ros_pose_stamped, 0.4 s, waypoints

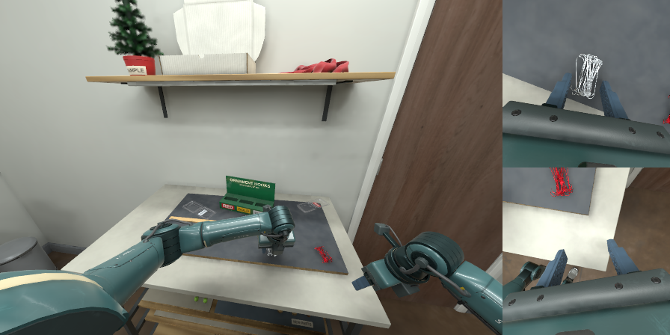R 509 -122 81, 27 22 -94, 65 -76 1, 66. L 526 159 40, 30 18 -94, 49 -87 -1, 47. Base. Camera 112 40 547, 82 40 -41, 44 -90 0
right_pose: {position: {x: 0.5095, y: -0.1216, z: 0.0808}, orientation: {x: -0.924, y: -0.339, z: -0.165, w: 0.056}}
right_gripper: {position: 0.0662}
left_pose: {position: {x: 0.5258, y: 0.1586, z: 0.0395}, orientation: {x: -0.952, y: -0.250, z: -0.171, w: 0.049}}
left_gripper: {position: 0.0473}
base: {forward: 0.0000, left: 0.0000, turn_left: 0.000}

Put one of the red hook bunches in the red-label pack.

right_pose: {position: {x: 0.5741, y: -0.0379, z: 0.0701}, orientation: {x: -0.921, y: -0.339, z: -0.182, w: 0.058}}
left_pose: {position: {x: 0.5859, y: 0.2039, z: 0.0931}, orientation: {x: -0.911, y: -0.373, z: -0.163, w: 0.069}}
left_gripper: {position: 0.0438}
